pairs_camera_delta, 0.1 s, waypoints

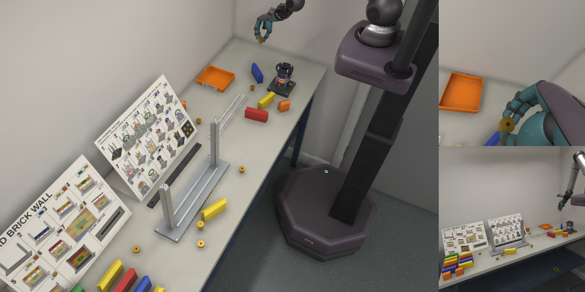R 188 -489 1732, -16 74 66, -64 -58 50, 15, tips 15 29 124, 24 60 125, 6 59 125, -11 43 56, -22 42 51. Base. Camera 1258, 0 -65 -76

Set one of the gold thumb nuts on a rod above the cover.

position x=+88 y=+90 z=+31 rotation rx=-0.2 ry=-12.3 rz=-14.1 grip=-14 thumb thumb_x=+4 thumb_y=+20 thumb_z=-6 index index_x=-3 index_y=-15 index_z=-6 middle middle_x=+0 middle_y=-7 middle_z=-4 ring ring_x=+0 ring_y=+0 ring_z=+0 little little_x=+1 little_y=-1 little_z=+1 | base forward=+0 left=+0 turn_left=+0.0
